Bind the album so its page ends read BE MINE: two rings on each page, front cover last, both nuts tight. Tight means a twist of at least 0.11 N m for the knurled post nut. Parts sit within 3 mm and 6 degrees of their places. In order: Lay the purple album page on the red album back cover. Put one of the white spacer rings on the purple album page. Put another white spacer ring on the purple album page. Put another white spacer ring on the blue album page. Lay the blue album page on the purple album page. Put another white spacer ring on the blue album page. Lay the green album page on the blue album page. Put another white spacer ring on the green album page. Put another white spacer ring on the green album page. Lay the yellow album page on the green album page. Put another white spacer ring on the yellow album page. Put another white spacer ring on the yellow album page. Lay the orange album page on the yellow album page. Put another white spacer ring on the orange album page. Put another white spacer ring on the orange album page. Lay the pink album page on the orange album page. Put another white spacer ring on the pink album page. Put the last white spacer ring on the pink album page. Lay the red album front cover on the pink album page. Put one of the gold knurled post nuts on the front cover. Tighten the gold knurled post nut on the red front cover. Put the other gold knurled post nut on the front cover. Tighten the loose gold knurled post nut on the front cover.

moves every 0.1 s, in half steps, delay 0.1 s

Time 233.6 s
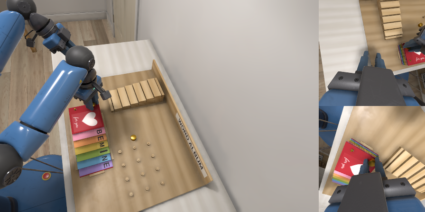C555 R460658353500600500562500578021e430613281 L443639395557582500500500400024e372627334

R500500500500616500500
R500500500500616500500
R500500500500616500500
R500500500500616500500
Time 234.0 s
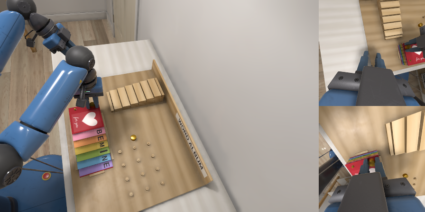C555 R460658353500600500600500501021e430613281 L443639395557582500500500400024e372627334

R500500500500616500500
R500500500500618500500
R500500500500618500500
R500500500500616500500
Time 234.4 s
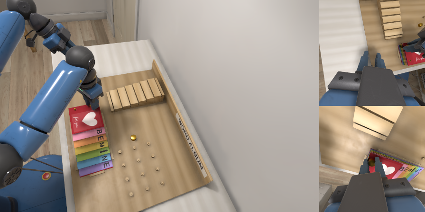C555 R460658353500600500563500422021e430613281 L443639395557582500500500400024e372627334

R500500500500616500500
R500500500500616500500
R500500500500616500500
R500500500500616500500
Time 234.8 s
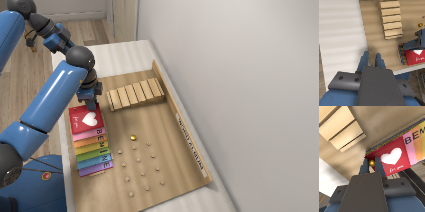C555 R460658353500600500479500402021e430613281 L443639395557582500500500400024e372627334

R500500500500616500500
R500500500500616500500
R500500500500616500500
R500500500500616500500
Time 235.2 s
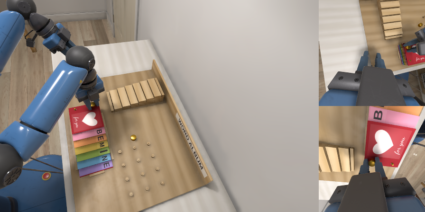C555 R460658353500600500410500456021e430613281 L443639395557582500500500400024e372627334

R500500500500610500510
R500500500500568500507
R500500500500522500500
hold
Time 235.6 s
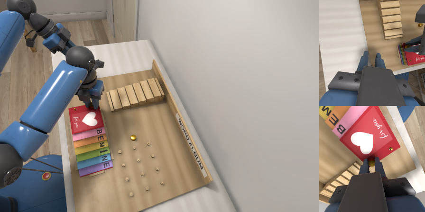C555 R460658353500600500401500516021e430613281 L443639395557582500500500400024e372627334

hold
hold
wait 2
R500500500500450500500
R500500500500400500500
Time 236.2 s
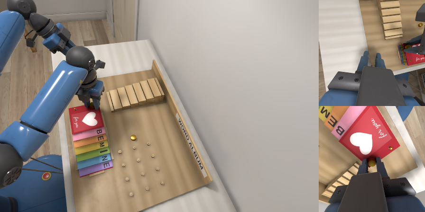C555 R460658353500600500401500512028e430613281 L443639395557582500500500400024e372627334

R500500500500386500500
R500498500500384500500
R500498500500384500500
R500500500500384500500
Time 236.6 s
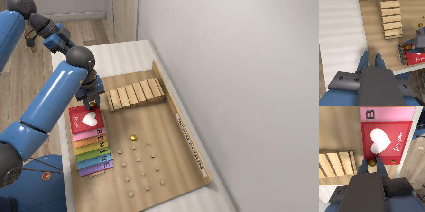C555 R460658353500600500427500431028e430613281 L443639395557582500500500400024e372627334

R500500500500384500500
R501500498500384500500
R501500498500384500500
R498500499500384500500
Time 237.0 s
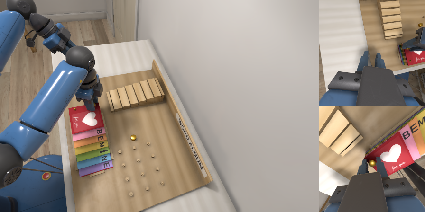C555 R461658353500600500508500400028e430613281 L443639395557582500500500400024e372627334

R498498499500384500500
R500498500500384500500
R500500500500384500500
R500500500500384500500
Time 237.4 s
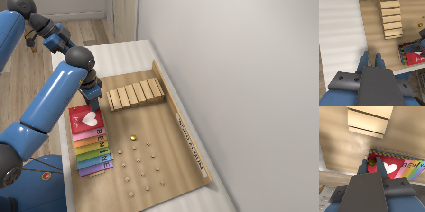C555 R460658353500600500583500444028e430613280 L443639395557582500500500400024e372627334

R500500500500384500500
R500500500500384500500
R500498500501384498500
R500498500501382498500
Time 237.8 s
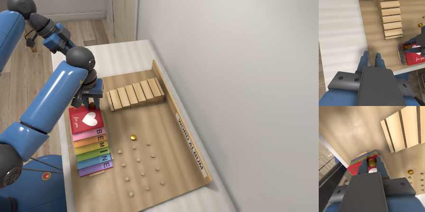C555 R460658353500600500596500530028e430613280 L443639395557582500500500400024e372627334

R500500500500382500500
R500500500498384499500
R500500500500384500500
R500500500500384500500
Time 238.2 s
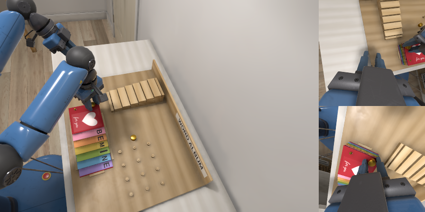C555 R461658353500600500546500589028e430613281 L443639395557582500500500400024e372627334

R500498500501384498500
R498498499500384500500
R498500499500384500500
R500500500500392500472
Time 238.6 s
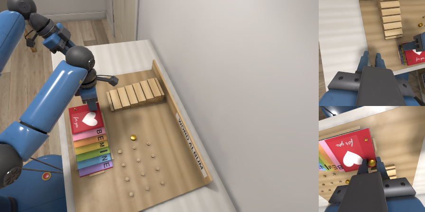C555 R460658353500600500459500591028e430613281 L443639395557582500500500400024e372627334

R500500500500434500500
R500500500500478500500
hold
hold
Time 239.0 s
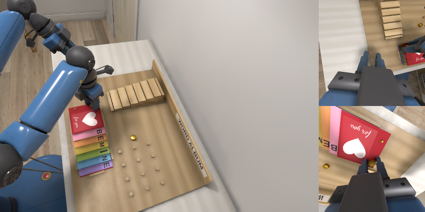C555 R460658353500600500419500559022e430613281 L443639395557582500500500400024e372627334

hold
hold
hold
R501500498500550500500
R501500498500600500500
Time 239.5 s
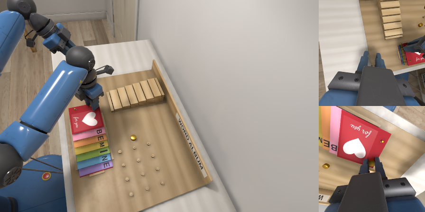C555 R460658353500600500430500571021e430613281 L443639395557582500500500400024e372627334

R500500500500614500500
R500500500500616500500
R500500500500616500500
R500500500500616500500
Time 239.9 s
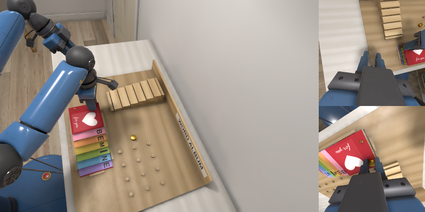C555 R460658353500600500511500599021e430613281 L443639395557582500500500400024e372627334

R500500500500616500500
R500500500500616500500
R500500500500616500500
R500500500500616500500
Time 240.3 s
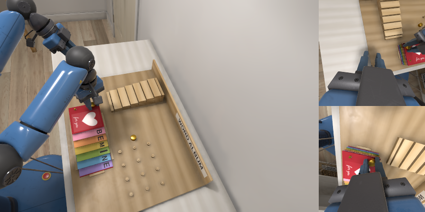C555 R460658353500600500584500554021e430613281 L443639395557582500500500400024e372627334

R500500500500618500500
R500500500500616500500
R500500500500616500500
R500500500500616500500
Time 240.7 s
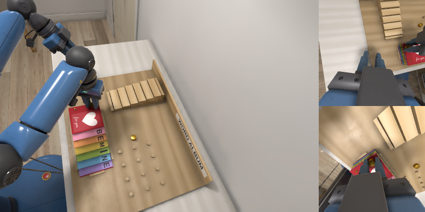C555 R460658353500600500595500468021e430613281 L443639395557582500500500400024e372627334

R500500500500616500500
R500500500500616500500
R500500500500618500500
R500500500500618500500
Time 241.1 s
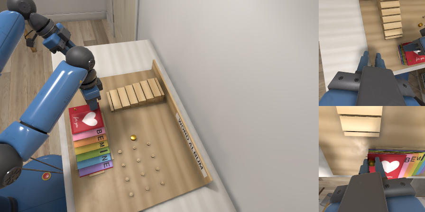C555 R460658353500600500533500406021e430613281 L443639395557582500500500400024e372627334

R500500500500616500500
R500500500500616500500
R500500500500616500500
R501500498500616500500
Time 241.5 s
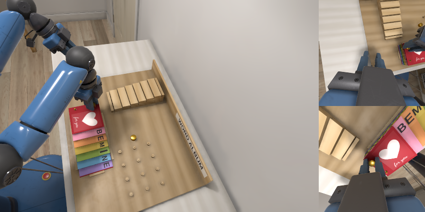C555 R460658353500600500447500415021e430613281 L443639395557582500500500400024e372627334

R501500498500616500500
R501500498500616500500
R500500500500616500500
R500500500500608500510
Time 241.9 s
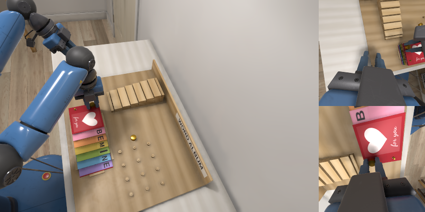C555 R460658353500600500403500477021e430613281 L443639395557582500500500400024e372627334

R500500500500566500507
R501500498500524500500
hold
hold
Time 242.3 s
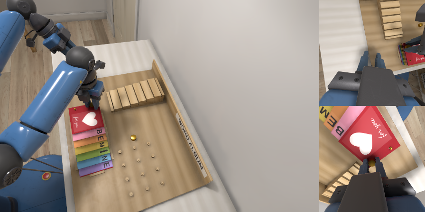C555 R460658353500600500402500518028e430613280 L443639395557582500500500400024e372627334

hold
hold
hold
R499500502500450500500
R499500502500400500500
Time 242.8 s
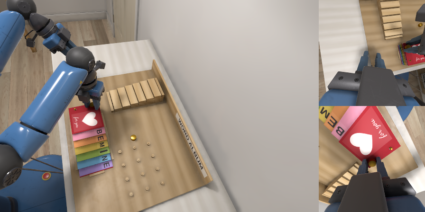C555 R460658353500600500400500502028e430613281 L443639395557582500500500400024e372627334

R500498500500386500500
R501498498500384500500
R500500500500382500500
R500500500500384500500
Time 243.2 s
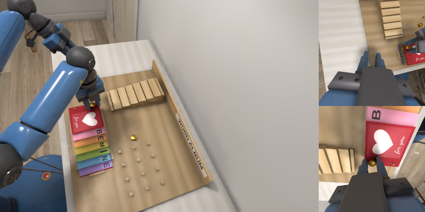C555 R460658353500600500436500424028e430613281 L443639395557582500500500400024e372627334

R500498500500384500500
R500498500500384500500
R500500500500384500500
R498500499500384500500
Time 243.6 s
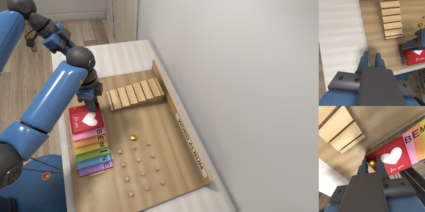C555 R461658353500600500519500402028e430613281 L443639395557582500500500400024e372627334

R498500499500384500500
R500500500500384500500
R500500500500384500500
R500498500500384500500
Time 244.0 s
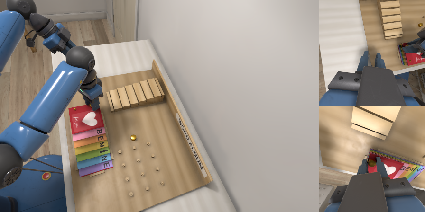C555 R460658353500600500589500454028e430613281 L443639395557582500500500400024e372627334

R500498500500384500500
R500500500500384500500
R501500498500384500500
R501500498501382498500
